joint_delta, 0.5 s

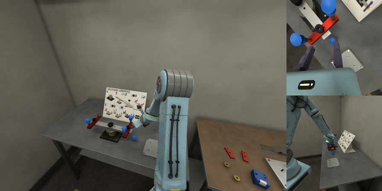R joints 48 25 16 128 -76 -21 -130, 496 -212 181, 63 7 -77, 10 -99 0, 55. Torso joints 584. Base. Camera 10 129 747, 68 -54 -50, -62 -79 0

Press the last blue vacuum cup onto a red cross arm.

R411610395514782399247500 B500500500
